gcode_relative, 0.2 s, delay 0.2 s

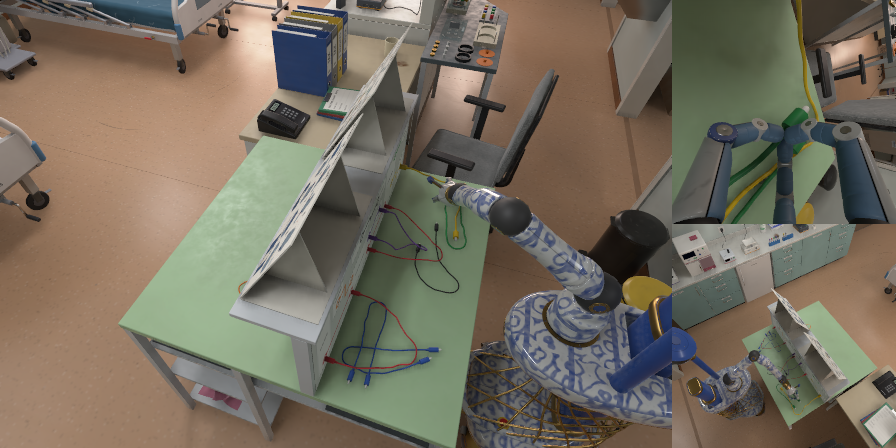R 497 -429 53, 16 -70 -69, -77 -53 36, 3, tips 0 -9 133, 8 4 130, -8 6 133. Base. Camera 526 790 1185, 21 -62 -75, -95 -32 0

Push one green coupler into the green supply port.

G91 G1 X-2.6 Y7.6 Z26.3 A-0.7 B-0.1 C1.0 S0.0
